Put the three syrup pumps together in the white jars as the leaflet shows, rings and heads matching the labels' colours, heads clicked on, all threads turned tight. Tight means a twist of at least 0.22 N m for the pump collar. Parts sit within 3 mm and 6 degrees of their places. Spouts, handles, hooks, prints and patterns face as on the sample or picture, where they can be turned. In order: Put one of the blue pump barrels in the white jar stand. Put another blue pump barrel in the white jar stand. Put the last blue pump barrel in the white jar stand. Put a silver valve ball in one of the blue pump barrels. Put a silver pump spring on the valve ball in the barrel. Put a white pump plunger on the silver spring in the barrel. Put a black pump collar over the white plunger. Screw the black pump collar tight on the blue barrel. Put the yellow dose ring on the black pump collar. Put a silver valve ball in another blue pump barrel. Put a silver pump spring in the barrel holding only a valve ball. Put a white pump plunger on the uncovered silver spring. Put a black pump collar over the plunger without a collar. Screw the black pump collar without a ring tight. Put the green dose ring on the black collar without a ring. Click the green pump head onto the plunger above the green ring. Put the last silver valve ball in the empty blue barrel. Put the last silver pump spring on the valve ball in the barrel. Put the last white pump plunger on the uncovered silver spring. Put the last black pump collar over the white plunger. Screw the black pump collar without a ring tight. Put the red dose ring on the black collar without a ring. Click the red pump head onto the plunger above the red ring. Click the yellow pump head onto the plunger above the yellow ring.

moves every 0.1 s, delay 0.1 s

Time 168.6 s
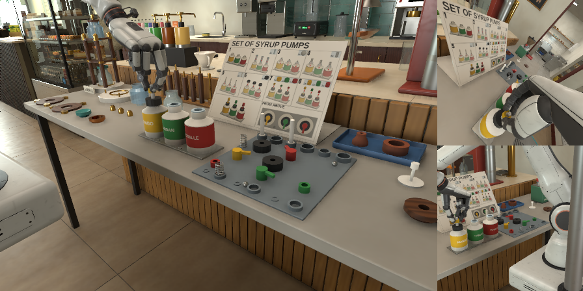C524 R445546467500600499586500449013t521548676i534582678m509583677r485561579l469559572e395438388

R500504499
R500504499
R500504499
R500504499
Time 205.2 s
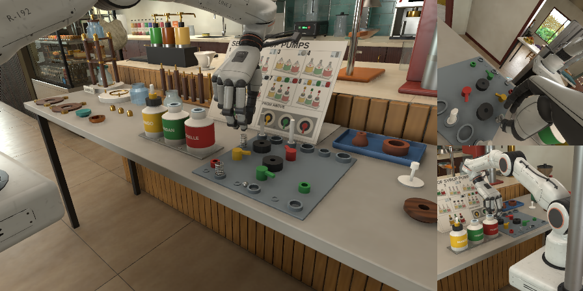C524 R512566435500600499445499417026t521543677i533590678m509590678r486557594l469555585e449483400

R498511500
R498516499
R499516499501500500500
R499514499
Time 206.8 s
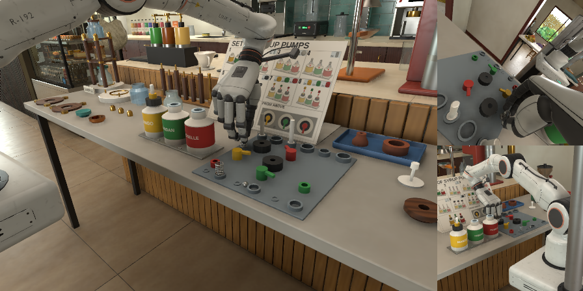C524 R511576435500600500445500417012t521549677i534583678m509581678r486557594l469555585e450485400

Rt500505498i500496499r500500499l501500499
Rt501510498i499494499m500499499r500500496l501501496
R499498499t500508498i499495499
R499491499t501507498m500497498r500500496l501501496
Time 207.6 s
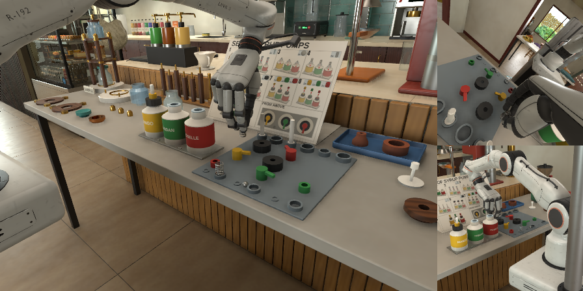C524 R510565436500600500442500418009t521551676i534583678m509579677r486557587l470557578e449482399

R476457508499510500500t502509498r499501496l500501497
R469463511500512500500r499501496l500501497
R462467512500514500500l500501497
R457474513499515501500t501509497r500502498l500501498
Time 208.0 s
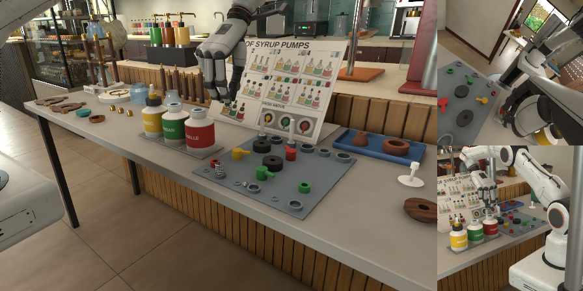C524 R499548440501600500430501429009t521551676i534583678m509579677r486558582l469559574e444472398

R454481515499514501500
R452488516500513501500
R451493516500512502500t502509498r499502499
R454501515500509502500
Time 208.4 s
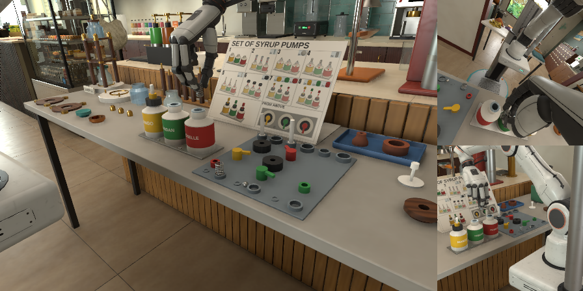C524 R480540446501600499417501444008t521551676i534583678m509580677r486560580l469559573e434460395

R459507514501506501500
R471511509
R483511505
R493508502
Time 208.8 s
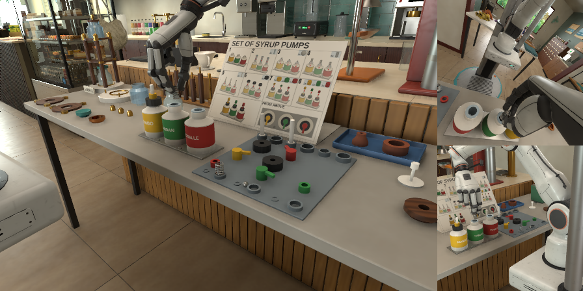C524 R465543450501600499413501451009t521551676i534583678m509580677r485561580l469560572e427453395

hold
hold
hold
hold
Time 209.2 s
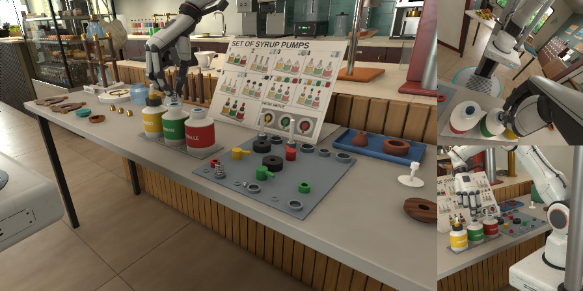C524 R463545451500600500413500451009t521551676i534583678m509580677r485561580l469560572e427453395

R499501499
R499504499
R499505499499500500500
R500505499
R500505499
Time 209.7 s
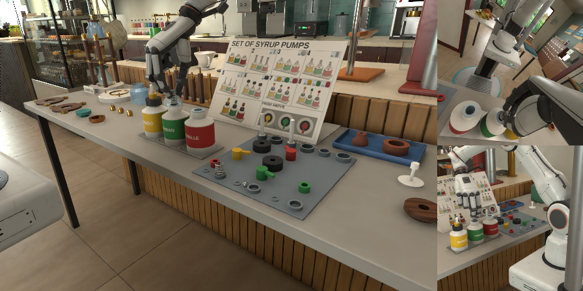C524 R463547451500600499413500451009t521551676i534583678m509580677r485561580l469560572e427454395

R500505499
R499504499
R499504499
R500505499
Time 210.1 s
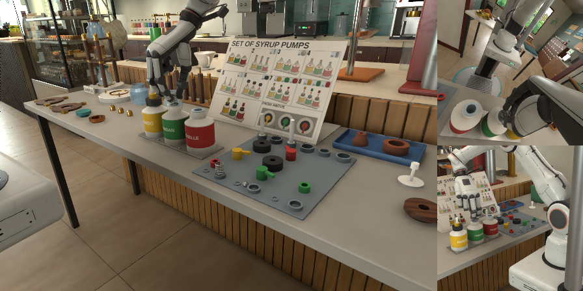C524 R463549451500600499413499451009t521551676i534583678m509580677r485561580l469560572e427455396

R500505499
hold
hold
hold
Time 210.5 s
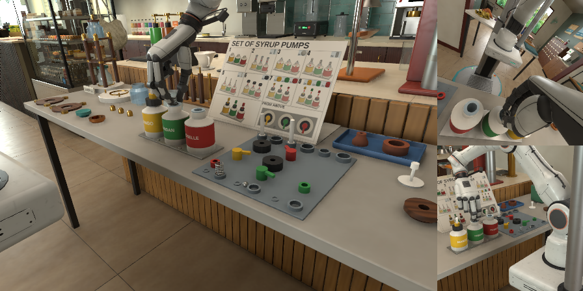C524 R463551451500600499413499451009t521551676i534583678m509580677r485561580l469560572e428455396

Rt501505499i499496499m500499500
Rt500499500i500499500m500499500
Ri500501500m500501500
Rt500499500i500502500m500502500
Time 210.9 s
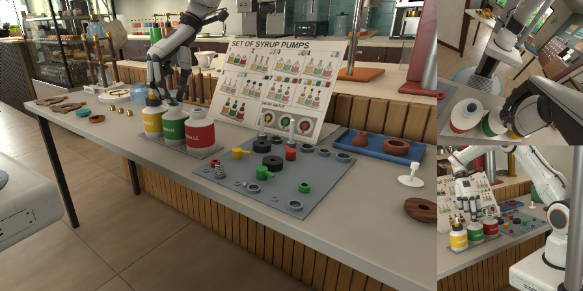C524 R463551451500600499413499451010t521550677i534584678m509580677r485561580l469560572e428455396

Rt500499500i500503500m500503500
Rt500497500i500503500m500503500
Ri500503500m500503500
Ri500501500m500504500r500500504l500500503
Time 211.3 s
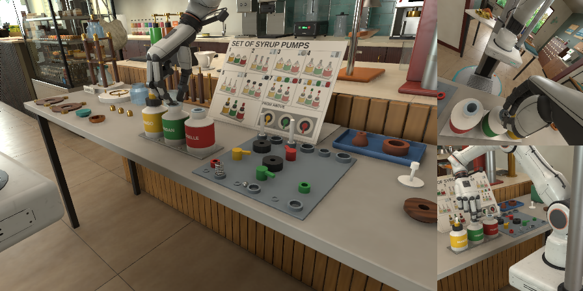C524 R463551451500600499413499451015t521548677i534587678m509583677r485561580l469560572e428455396

Rr500499506l501497507
Rr501495507l502495506
R501496499i500499500r500497507l501498506
R503490499r500501505l500501504
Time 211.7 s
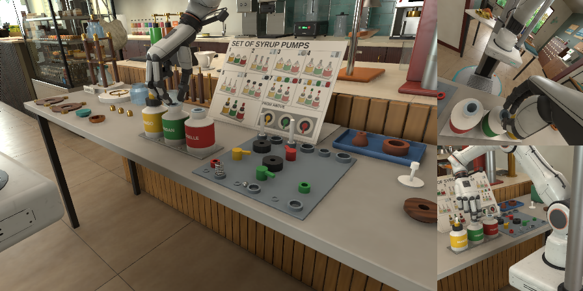C524 R463551451500600499413499451019t521547677i534588678m509586677r486559586l469556578e428455396

R513487498500496500500r500501505l500501504
R528489497500489500500
R537494496499481500500
R539499496499473500500r500499501l501499501
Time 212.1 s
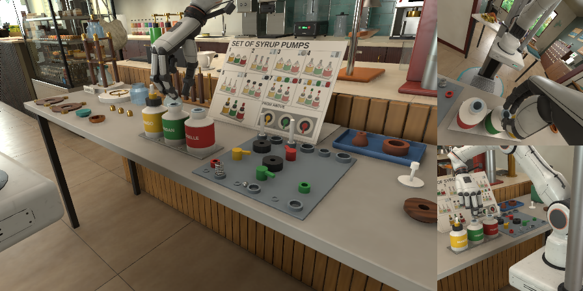C524 R467547451500600499415500447019t521547677i534587678m509587677r486558592l469556583e430458397

R536501496500469500500
R532502497500468499500
R529502497500467498500
R527503497499467498500
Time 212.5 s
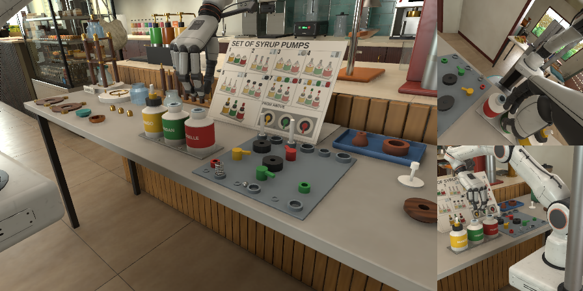C524 R485547450499600500448499414019t521547677i534587678m509587677r486557594l470555584e434466402

R527503497499467499500
R526503498500468499500
R527503498500467499500
R527504497500468499500
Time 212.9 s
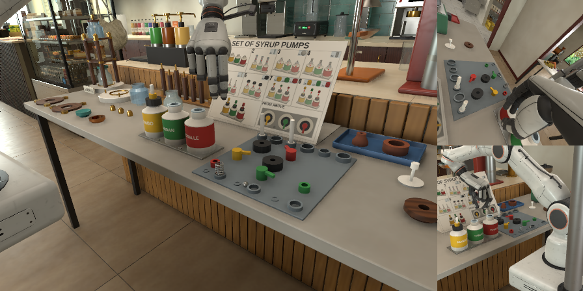C524 R496548449499600499489499401019t521547677i534587678m509587677r486557594l470555584e432465403

R530505497500467499500
R532507497501467499500
R535509497501470498500
R539513496501474498500
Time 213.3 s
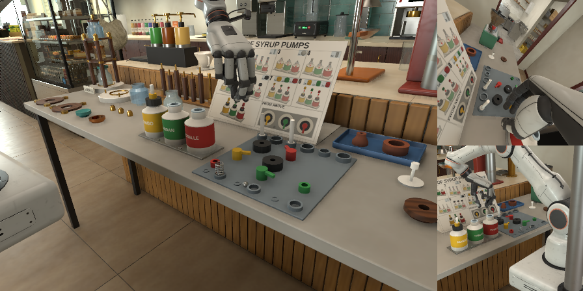C524 R509551449499600499537500407019t521547677i534587678m509587677r486557594l470555584e430459399

R535515496501481499500
R523515497501491499500
R511511499
hold
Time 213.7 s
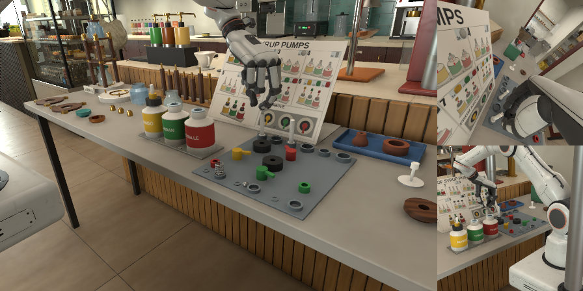C524 R525558448498600500566501425019t521547677i534587678m509587677r486557594l470555584e433460397

hold
R500499499500500499500
hold
R499504499
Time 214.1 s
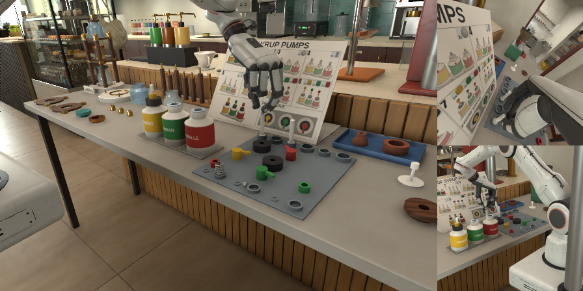C524 R526559448500600500566500425019t521547677i534587678m509587677r486557594l470555584e434461397

R499510499
R500516499
R500520500
R500520500
